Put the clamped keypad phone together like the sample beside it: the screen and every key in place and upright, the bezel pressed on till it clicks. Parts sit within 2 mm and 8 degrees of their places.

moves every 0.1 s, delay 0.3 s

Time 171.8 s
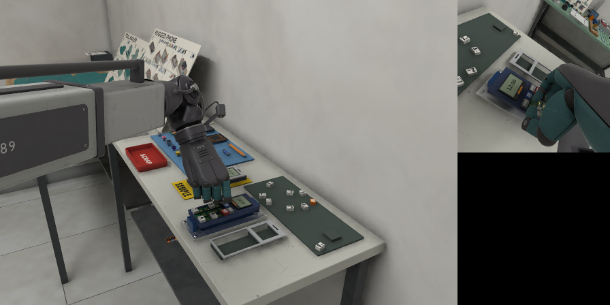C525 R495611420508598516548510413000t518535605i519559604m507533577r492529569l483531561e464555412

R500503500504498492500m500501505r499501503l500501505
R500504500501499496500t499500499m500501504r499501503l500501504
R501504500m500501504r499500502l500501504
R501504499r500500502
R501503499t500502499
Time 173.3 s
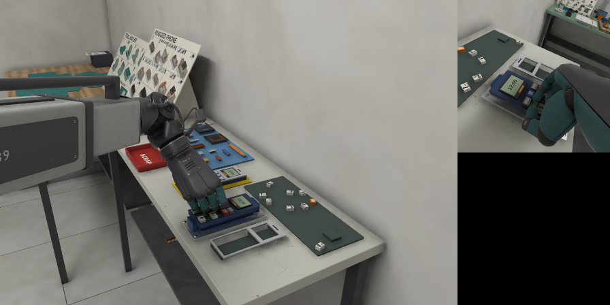C525 R495614420528593524552506415000t517535604i519560604m507534581r492530573l482531565e455561407

Rt500498500
Rt500498500i500501500
Rt500497500i499503500
R501500500t500498500
Rt500499500
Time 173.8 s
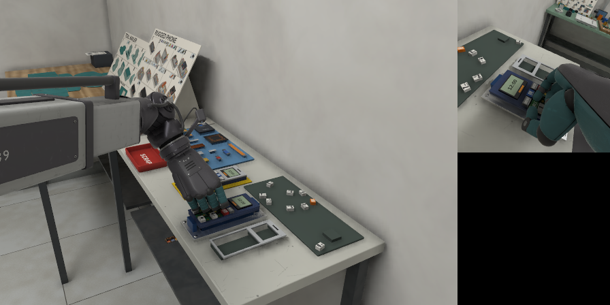C525 R494614420528593524552506415000t517534604i518561605m507534581r492530573l483531565e455561407

hold
R502498500m500501502r500500502l500501502
R504493500m500501503r500501503
R512490501500501501500m500501504l500500504
R525490503500502502500m499501503r500501502l500500504
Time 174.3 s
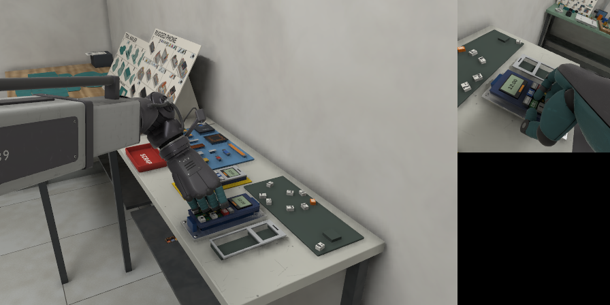C525 R494614420528593524552506415003t518532604i518564605m507534581r492530573l483531565e455561407

R535492505500502503500m499501503r500500502l500501502
R540495506500502503500l500501502
R542497506501503502500m500501502
R543499506501503502500
R542502506500502503500
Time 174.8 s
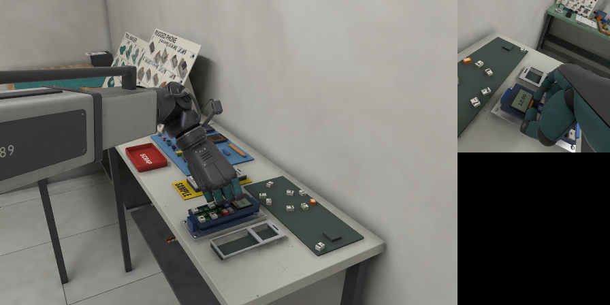C525 R504609421525594523550508414003t518531604i518564605m506536585r492531577l482532569e464556410

R542504505500502503500
R541507505500503502500
R539512506501503502500
R531515505501502503500
R519515502500502503500
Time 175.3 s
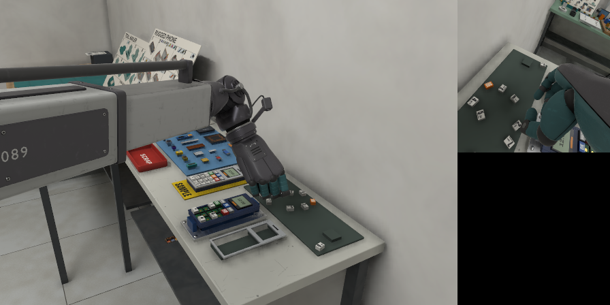C525 R527610425521595522545511412004t518531604i518564605m506536587r492531578l482532570e488556416

R508512500500502502500
hold
hold
hold
hold
